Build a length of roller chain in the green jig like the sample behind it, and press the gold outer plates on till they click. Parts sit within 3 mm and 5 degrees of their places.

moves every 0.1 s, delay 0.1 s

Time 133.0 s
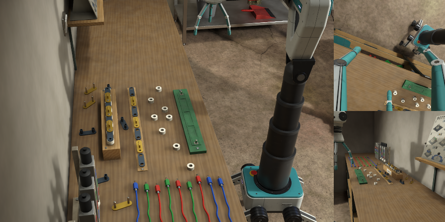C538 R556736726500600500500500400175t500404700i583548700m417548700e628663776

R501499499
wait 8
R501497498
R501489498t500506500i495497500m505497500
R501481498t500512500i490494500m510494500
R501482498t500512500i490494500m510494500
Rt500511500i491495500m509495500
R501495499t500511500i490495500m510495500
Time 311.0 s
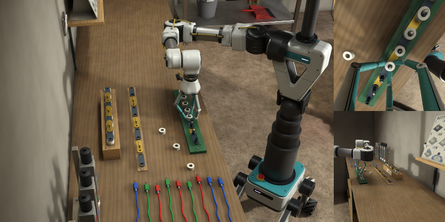C538 R524785609500600500599500514022t500484699i516509699m485509699e511723696

R501500500
R501499500
Rm513494495
hold
Rt500506498i491495497m508496497
R501498500t500501500i498499500m501499500
R501496500t500499500i501500500m499500500
R502495500t500498500i501501500m499501500
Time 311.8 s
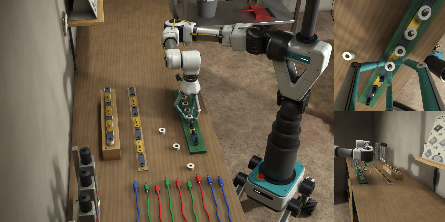C538 R524785609500600500599500514023t500484699i516510700m485510699e511724696

R502492500t500498500i502501500m498501500
R502489500t500498500i502501500m498501500
R500481499t500492500i506503500m494503500
R497467498t500492500e499489497
R487463493e497490491
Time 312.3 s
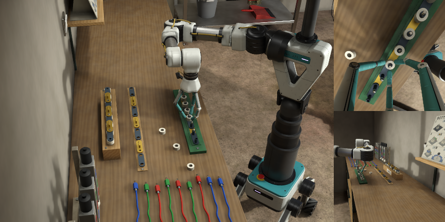C538 R524782609500600499599500514031t500479699i520511700m481511699e511723696

R467476482m498501500e495494484
R447497472t500499500
R435513466
R437520468
R450522475
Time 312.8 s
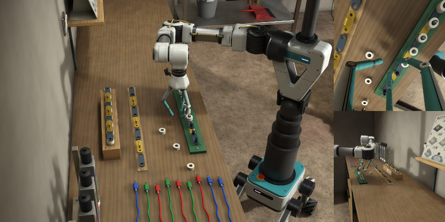C538 R509775601501600500599499514042t500473699i524513700m477514699e508721688

R466518483500499502500
R482511490
R493504496
hold
hold
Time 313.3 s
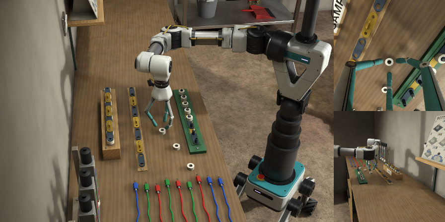C538 R495782594500600500599500515042t500473699i524513700m477514699e507724681

R502508500t500501500i498499499m501499500
R502517500t500502500i496498499m503498500
R502522500t500507498i491495497m508495498
R502519500t500501500i499500500m501500500
R502514500t500504499i495498499m505497499
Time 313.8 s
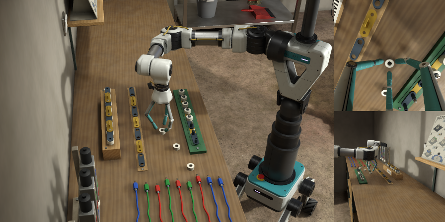C538 R495787594500600500599500515034t500475699i520511699m480512699e507725681

R502509500t500498501i504502501m497502501
Ri502501501m498501501
hold
hold
R501499500
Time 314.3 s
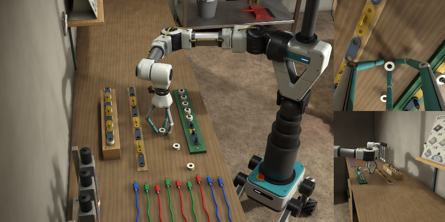C538 R495791594500600500599500515035t500476699i521512699m479512699e507726681

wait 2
Rt500504500i496498500m504497500
hold
Rt500504500i496498500m504498500
Rt500504500i496498500m505498500
Rt500504500i496498500m504498500
Rt500504500i500499500m501500500
Rt500502499i495497498m505497498
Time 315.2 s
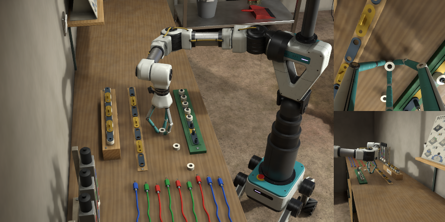C538 R495791594500600500599500515025t500481699i517510700m484509700e507726681

Rt500506498i490494496m510494496
Rt500510496i484491494m515491494
Ri485492495
R502497500m514493495
R502494500
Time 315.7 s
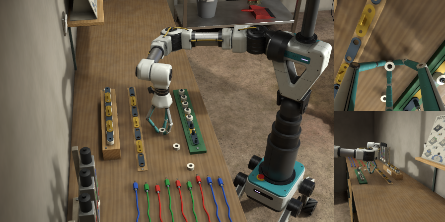C538 R495791593500600500599500515022t500483698i516509699m485508699e507726681

R507486500
R515476500i486491495
R532467500
R551462500
R567464500e499490495
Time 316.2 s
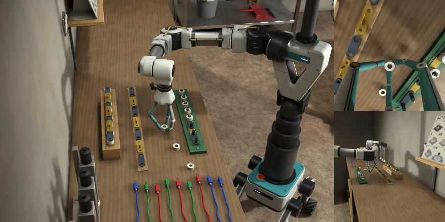C538 R499785593500600500599501515022t500483698i516509699m485508699e507725681

R576470500e498491493
R569483501m515494495
R552499501501501499500
R532507501
R516507500
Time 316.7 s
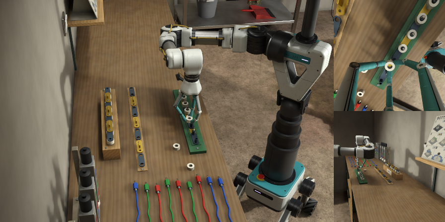C538 R525775594499600500599501514022t500483698i516509699m485509699e507722678

R507503500500500499500
hold
hold
hold
R501499501
R500499502
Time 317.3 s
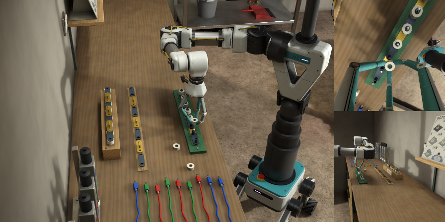C538 R529777594500600500599500514022t500483698i516509699m485509699e507723677

R498500504
R497500505
R496500506
R497500506
R497500505
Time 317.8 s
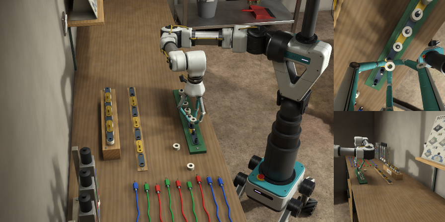C538 R528778595500600500599500514022t500483698i516509699m485509699e507723679

R498502504
R499504502
R501505501
R502506500
R502506500
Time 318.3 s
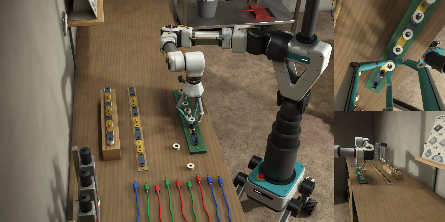C538 R526779597500600500599500514022t500483698i516509699m485509699e507723681

R501506500t500508498i485492495m515495495
R501506500
R501506500
R502506500
R502506500
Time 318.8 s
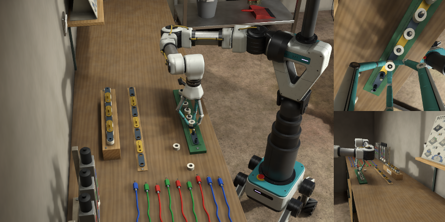C538 R526782596500600500599500514022t500483698i516509699m486509699e507724682

R502506500
R501505500
R501503500
hold
hold
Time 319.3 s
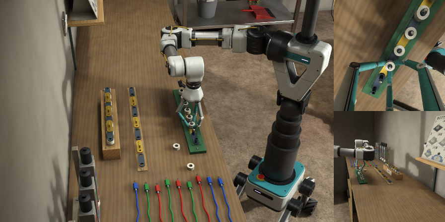C538 R526785596500600500599500514022t500483698i516509699m486509699e507725682

hold
Rt500504499i491496498m508497498
R502497500t500501500i499500500m501500500
R502495500t500499500i501500500m499500500
R502493500t500498500i501501500m499501500
R501490500t500498500i501501500m499501500
R501485500t500497500i502501500m498501500
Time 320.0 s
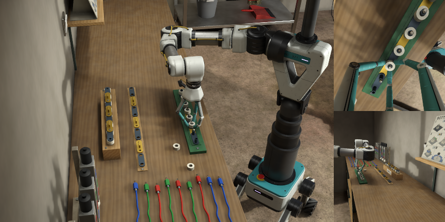C538 R527784596500600500599500514026t500481699i518510700m484510700e507725682

R500471497t500494500i505503500m493504500
R496461491t500494501i505503500
R485470473t500495501
R473491453e496497459
R464510440m499500500
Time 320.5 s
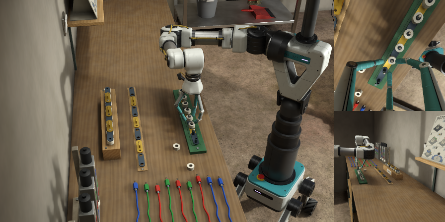C538 R525774593500600500599500514040t500474700i523514700m477514700e507722677

R462520437
R469521448
R478520462
R488513478
R495506491
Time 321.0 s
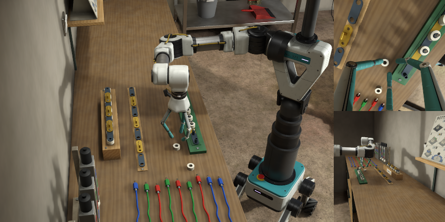C538 R511780571501600501599499514041t500473700i523514700m476514700e506724658

hold
R501500500
hold
hold
R502508500t500502499i497498499m502498499
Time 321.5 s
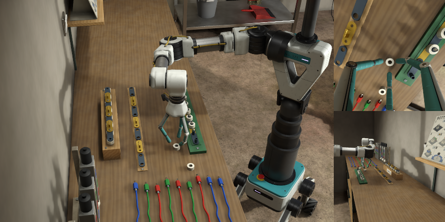C538 R509782568500600500599500514041t500473700i523514700m476514700e507725656

R503516501t500507498i492495498m508495498
R503521501t500502500i498499500m501499500
R502519501t500504499i495497499m505497499
R501514500t500498501i503502501m498502501
R501510500
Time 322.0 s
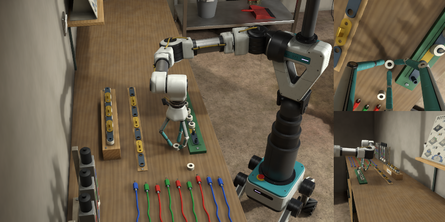C538 R510788568500600500599500514032t500477699i519511699m480511699e507727657

hold
R502501500
Rt500499500m499500500
hold
hold
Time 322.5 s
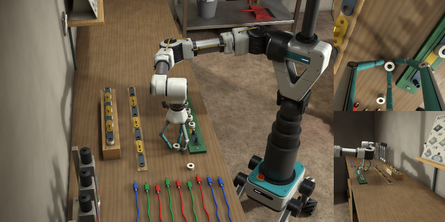C538 R510791568500600500599500514035t500476699i521512700m479512699e507728657

hold
Rt500505500i496497500m504498500
hold
Ri496497500m504498500
Rt500505500i496497500m504498500
Ri496498500m504498500
Rt500500501i499500500m500499500
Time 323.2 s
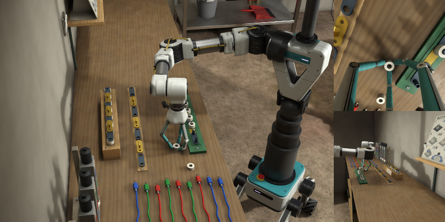C538 R510791568500600500599500514026t500481699i517509700m483510699e507728657

Rt500503499i494497498m505497498
Rt500508497i489493496m510494496
Rt500512495i485491494m515492494
Rm514492495
R501497500t500510497
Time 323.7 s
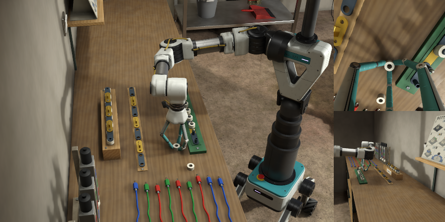C538 R510791568500600500599500514023t500483699i515509700m484509699e507728657

R501494500
R503486501
R507476504
R517466510
R531460518
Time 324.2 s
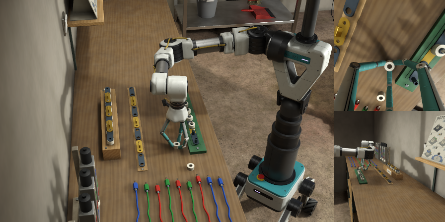C538 R510788569500600500599500514022t500483699i515509699m484509699e507727657

R543461525
R551468530
R546483528
R534500520
R519510512e500502510
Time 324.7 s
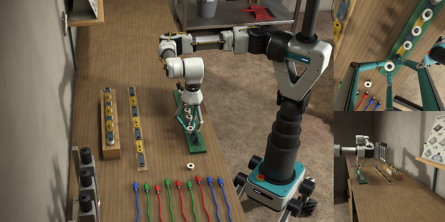C538 R526774578499600499599501514022t500483699i515509699m484509699e506723662

R509510505
hold
hold
hold
Rt500509497i486491495m513494496
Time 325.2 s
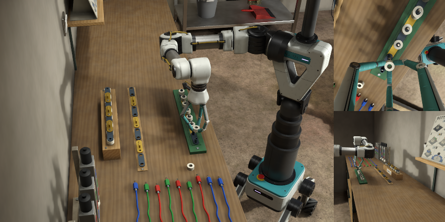C538 R530777581500600500599500514022t500483699i515509699m484509699e506724664

hold
R500499502
R498500504
R497500505
R497500506
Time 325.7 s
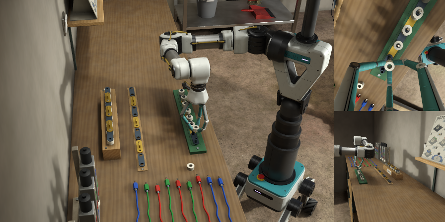C538 R530777582500600500599500514022t500483699i515509699m485510699e506724665

R497500506
R498501506
R499502504
R500504502
R501505501
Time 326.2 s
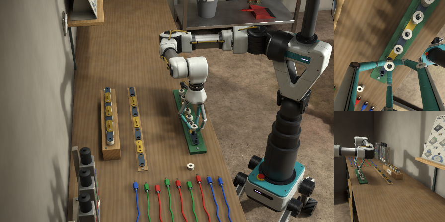C538 R528778584500600500599500514022t500483699i515509699m485510699e506724668

R501506500
R501506500
R501506500
R501506500
R502506500
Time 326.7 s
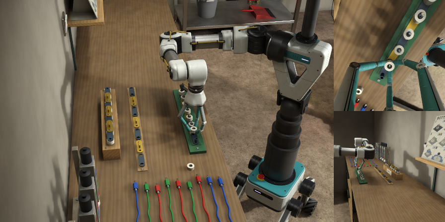C538 R528781584500600500599500514022t500483699i515509699m485510699e506725668

R502506500
R502506500
R501506501
R501506501
hold
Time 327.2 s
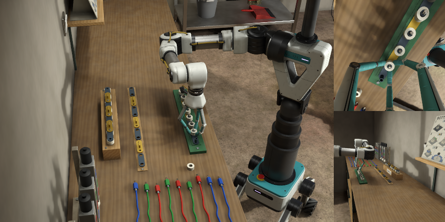C538 R528784584500600500599500514022t500483699i515509699m485510699e506726668

hold
Ri486491494m513492495
hold
hold
Rt500505499i493495498m507497498
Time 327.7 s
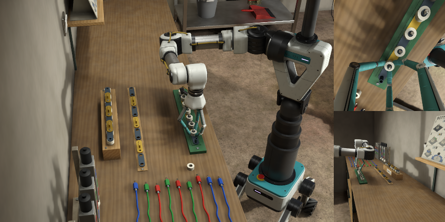C538 R528785584500600500599500514022t500483699i515509699m485509699e506726669

R502497500t500501500i500500501m500501500
R502495500t500499500i501501500m499501500
R502493500t500499500i501501500m499501500
R501490500t500498500i501501499m498501500
R501485500t500497500i502501500m498501500
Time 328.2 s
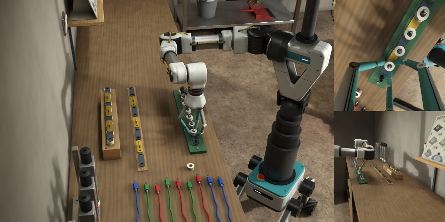C538 R528784584500600500599500514027t500481699i517510700m483511699e506726669

R501472497t500493500i506504500m494503500
R501461491
R498467469t500495500
R495484446
R493502429i501500500
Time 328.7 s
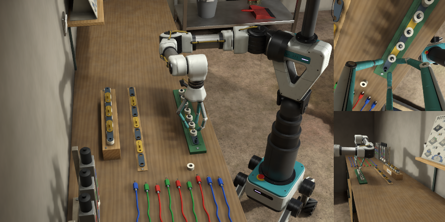C538 R528774581500600500599500514040t500474699i523514700m477514699e506723664

R492512423
R493515424
R493517429
R494518441
R496517457
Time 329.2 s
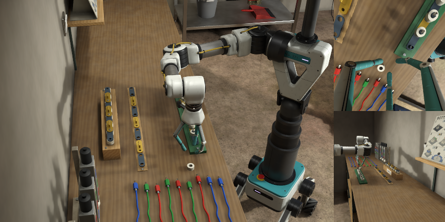C538 R524778548501600501599499514042t500473699i524514700m477514699e511723636

R498511475
hold
hold
hold
hold
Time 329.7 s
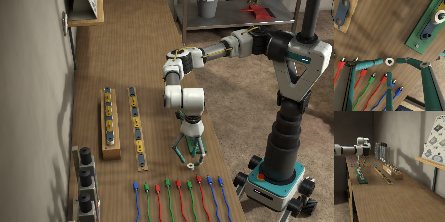C538 R523782539500600500599500514042t500473699i524514700m477514699e514724627

R502508501i498499499
R502517501t500504499i493496498m505496499
R502522501t500501501i498499500m501499501
R502519501t500501500i498499500m502499500
R502513500t500505499i494496499m506496499
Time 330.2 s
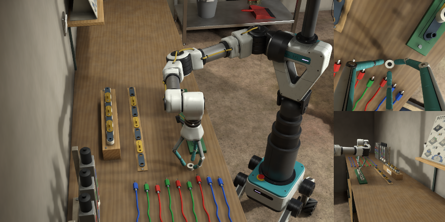C538 R523788539500600500599500514036t500475699i520511699m479512699e514727627

R502509500t500501500i501501500m501500500
Ri502501501m499501501
Rt500498501
hold
Rm499500500
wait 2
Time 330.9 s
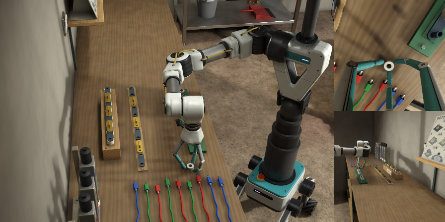C538 R523791539500600500599500514035t500476699i521512700m479512700e514729628

Rt500505500i495497500m505497500
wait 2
Rt500505500i495497500m505497500
Ri495497500m505497500
Rt500502500i497498499m504498499
Rt500505498i492495496m509495496
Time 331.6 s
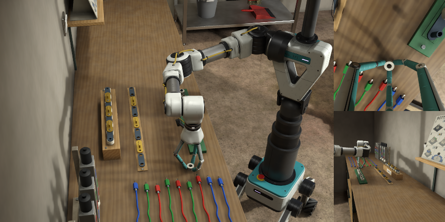C538 R523791539500600500599500514024t500481700i516509701m484509701e514729627

Rt500510496i487492494m514492494
R501498501t500511496i485492494m514492494
R502494501i486492495
R503487504
R505478509e496489507
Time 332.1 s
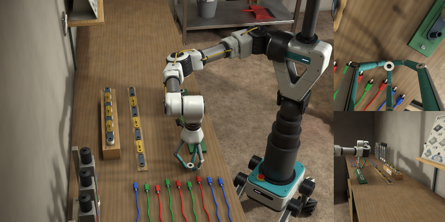C538 R523790539500600500599500514022t500482699i515509699m485509699e514729628

R509473523
R514470541
R518472555
R521475563
R520483558
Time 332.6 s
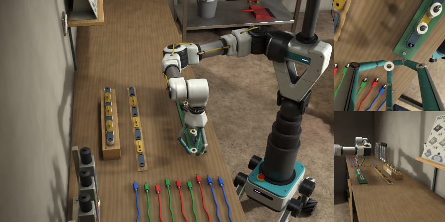C538 R527780553499600499599501514022t500482699i515509699m485509699e510724637

R517492546
R512499530
R507501516
hold
hold
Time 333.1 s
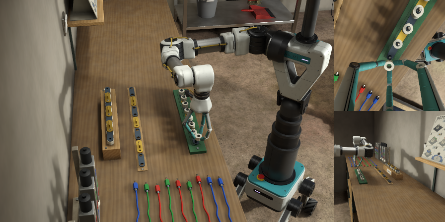C538 R532777568500600500599500514022t500482699i515509699m485509699e507724651

Ri487491495m513491495
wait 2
R500499502
R499500504
R498500505
R498500506
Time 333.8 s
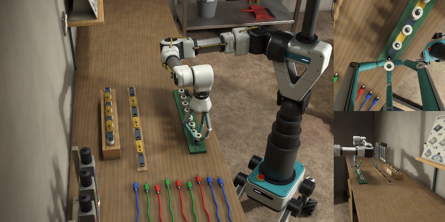C538 R532778569500600500599500514022t500482699i515509699m485508699e507724652

R497500506
R498501506
R499503504
R500504502
R501505501
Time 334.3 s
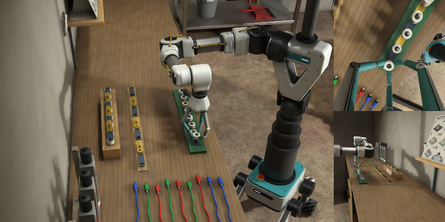C538 R531779571500600500599500514022t500482699i515509699m485508699e507725655

R501506500
R501506500
R501506500i488490495m512491495
R501506500
R502506501
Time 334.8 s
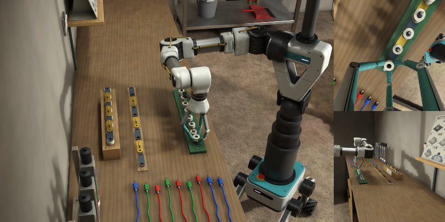C538 R530781571500600500599500514022t500482699i515508699m485508699e507726655

R502506500
R502505500
R501505500
R501505500
hold
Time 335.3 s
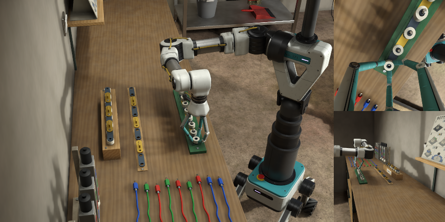C538 R530784571500600500599500514022t500481699i515508699m485508699e507727655

hold
hold
Rt500510497i489492496m510492496
R502497500t500504499i495496499m505496499
R502495500t500499500i501500500m499500500
R502493500t500499500m499501500
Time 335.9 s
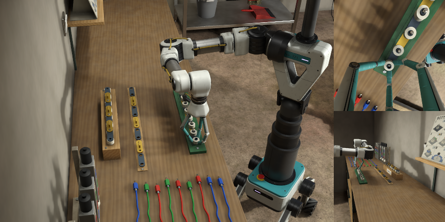C538 R530785571500600500599500514023t500481699i515508699m485508699e507727655

R501490500t500498500i501501500m499501500
R500485500t500498500i502501500m498501500
R496475498t500496500i503502500m497502500
R488468494t500494500i507504500m493504500
R468473486
